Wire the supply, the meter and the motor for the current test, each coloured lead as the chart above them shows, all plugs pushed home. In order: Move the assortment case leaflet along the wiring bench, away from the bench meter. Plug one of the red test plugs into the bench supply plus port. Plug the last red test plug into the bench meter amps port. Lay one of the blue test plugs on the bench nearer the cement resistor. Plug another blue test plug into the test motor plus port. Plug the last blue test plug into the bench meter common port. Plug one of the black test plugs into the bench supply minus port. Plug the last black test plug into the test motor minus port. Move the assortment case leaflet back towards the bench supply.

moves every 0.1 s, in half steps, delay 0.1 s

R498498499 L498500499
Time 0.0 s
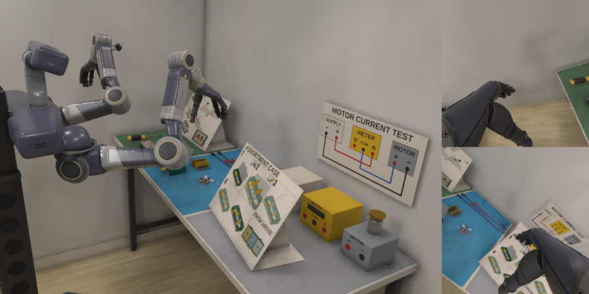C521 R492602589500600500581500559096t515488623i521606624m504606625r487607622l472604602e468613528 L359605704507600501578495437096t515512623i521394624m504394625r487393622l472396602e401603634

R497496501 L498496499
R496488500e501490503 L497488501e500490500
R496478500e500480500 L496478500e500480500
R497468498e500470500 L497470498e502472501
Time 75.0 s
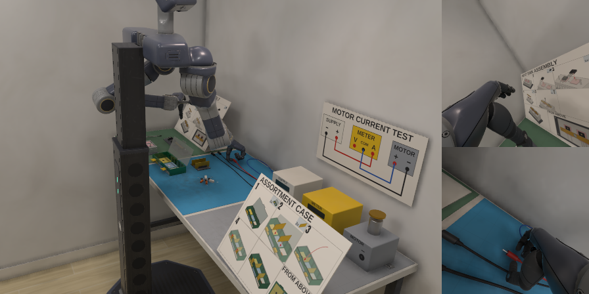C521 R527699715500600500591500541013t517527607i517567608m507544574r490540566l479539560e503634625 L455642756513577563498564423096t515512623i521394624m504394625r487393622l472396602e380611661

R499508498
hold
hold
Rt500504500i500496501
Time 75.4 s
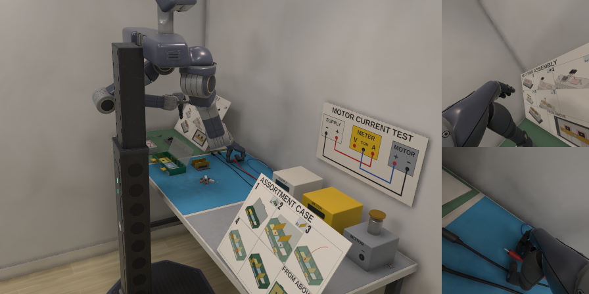C521 R527701715500600500591500541013t517527606i517567607m507544574r490540566l479539560e503634626 L455642756513577563498564423096t515512623i521394624m504394625r487393622l472396602e380611661

Rt500505500
Ri501495500
Ri501495500
Ri501495500
Rt500502500i500495500
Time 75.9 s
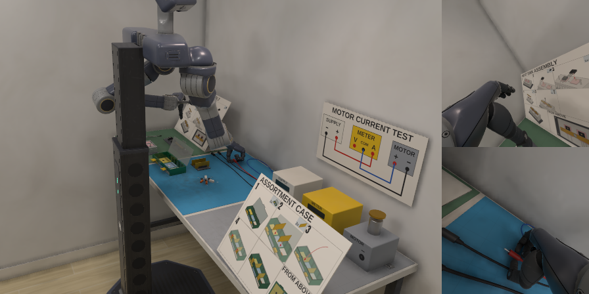C521 R527701715500600500591500541005t517531607i518560608m507544574r490540566l479539560e503634626 L454642756513577563498564423096t515512623i521394624m504394625r487393622l472396602e380611661

Rt500503500i500495500
Rt500504499i500495500
Rt501503498i501497499
Rt502512494i503489494m500500498r500501498l500500498
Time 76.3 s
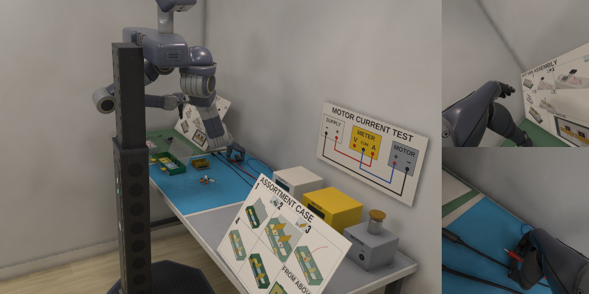C521 R527701715500600500591500541002t517533607i518556608m507544574r490540566l479539560e503634626 L454642756513577563498564423096t515512623i521394624m504394625r487393622l472396602e380611661

Rt503520488i504482487m500500497r500500497l501500497
Rt503522487i502481486m500500497r500500497
Ri499482487m500500497r500500497l501501497
Rm500500497r500500497
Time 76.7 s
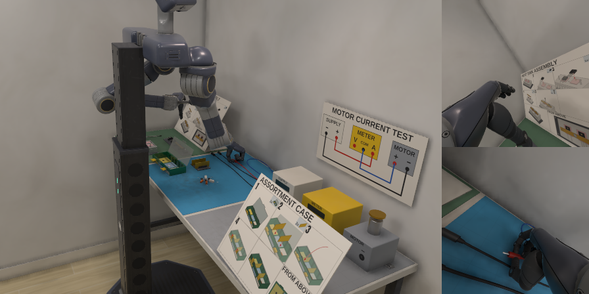C521 R527701715500600500591500541000t516536605i520555607m507544571r490540563l479539557e503634626 L454642756513577563498564423096t515512623i521394624m504394625r487393622l472396602e380611661

Rm500500497r500500497l500500498
Rm500500497r500500497l500500498
hold
R500496496m500500497r500501497l500501498
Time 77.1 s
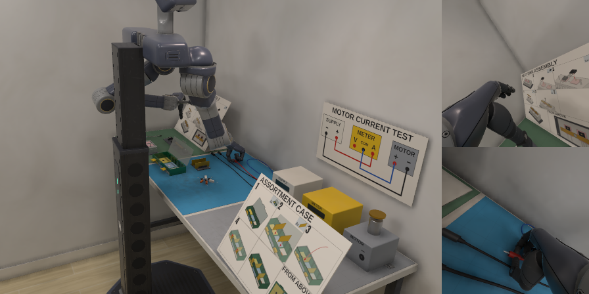C521 R527701715500600500591500541000t516536605i519555607m507544567r490540559l479540554e503634626 L454642756513577563498564423096t515512623i521394624m504394625r487393622l472396602e380611661

R502468488500502500500
R502432480502504499500i504480486m500500497l500501498e511510476
R503410462502510499500
R505404439504516498500m500501498r499501499l500501499
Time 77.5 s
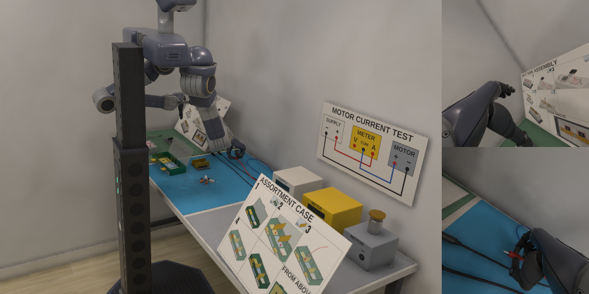C521 R527691712500600501592500538000t516536605i519555608m507544564r490541557l478541552e504636620 L455642756513577563497564423096t515512623i521394624m504394625r487393622l472396602e380611661

R508408421507520497500
R509416409509524496500
R510424400509526496500r500502499
R510432394511526495500
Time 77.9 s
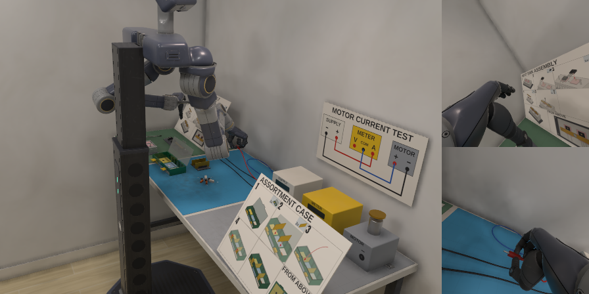C521 R529671694503600507597496523000t516536605i519555608m507545563r490542556l478542551e500642606 L455642756513577563498564423096t515512623i521394624m504394625r487393622l472396602e380611661

R510440389513528495500
R511444387515528494500
R512450384514530492500
R514458383514530492500
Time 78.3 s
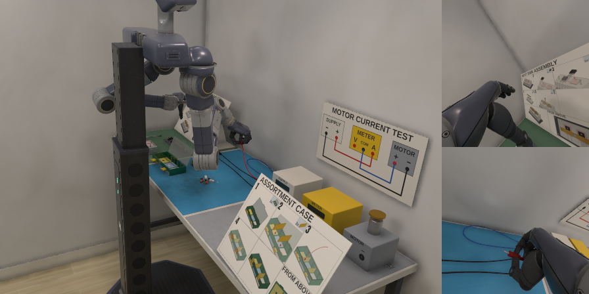C521 R531658670509598517600491502000t516536605i519555608m507545563r490543555l478542551e487646589 L455642756513577563498564423096t515512623i521394624m504394625r487393622l472396602e380611661

R517468382511530491500
R521478380510532492500
R526492382507534491500
R533504384502534490500
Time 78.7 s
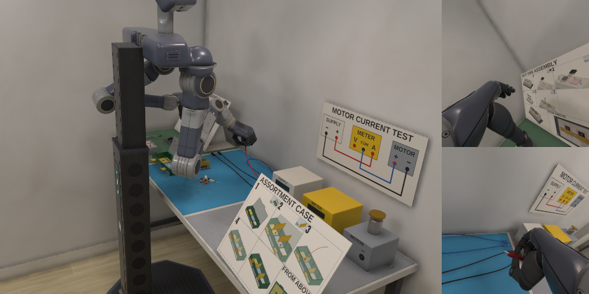C521 R536652644520595523596486477000t516536605i519555608m507545563r490543555l478542551e469642573 L454642755513577563498564423096t515512623i521394624m504394625r487393622l472396602e380611661

R537512387500532494500
R540518388498532494500
R540522390495532498500
R541524392494534500500
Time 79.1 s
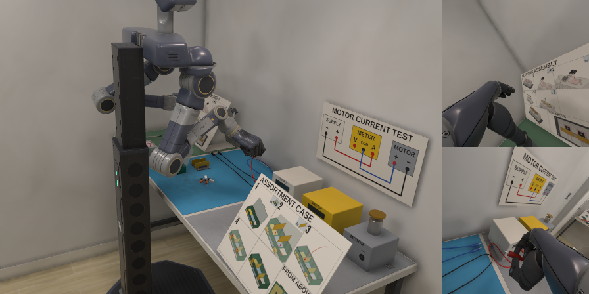C521 R545655618529594516587481454000t516536605i519555608m507545563r490543555l478542551e455636568 L454642755513576563498564423096t515512623i521394624m504394625r487393622l472396602e380611661

R543526391493534505500
R544526393493532509500
R544528393494530511500
R544530393497530512500
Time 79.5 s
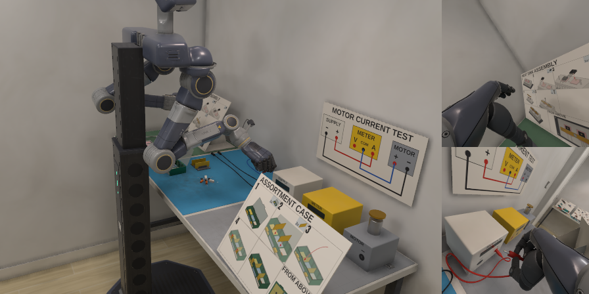C521 R554661594526596505574483435000t516536605i519555608m507545563r490543555l478542551e454638575 L454642755513576563498564423096t515512623i521394624m504394625r487393622l472396602e380611661

R544532393499530513500
R544534393500530515500
R544538393502528514500
R544540393504528514500
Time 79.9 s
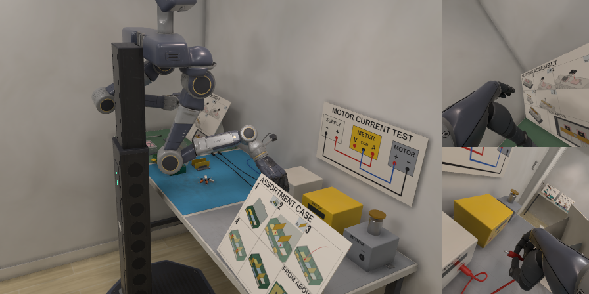C521 R564669569516599500558491419000t516536605i519555608m507545563r490543555l478542551e467644586 L454642755513576563498564423096t515512623i521394624m504394625r487393622l472396602e380611661

R543544395503526512500
R540550399502524510500
R535558409503522507500
R531562424502520506500
